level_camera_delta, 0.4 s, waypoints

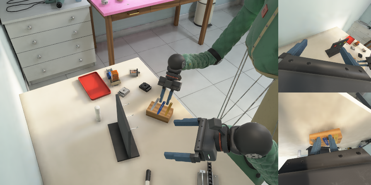R 144 892 856, -27 80 -54, 90 0 -44, 26. L 110 580 408, -87 39 29, 32 0 95, 110. Camera 939, 1 70 72, 100 -2 0

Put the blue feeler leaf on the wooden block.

R511466523500500500500 L500500500
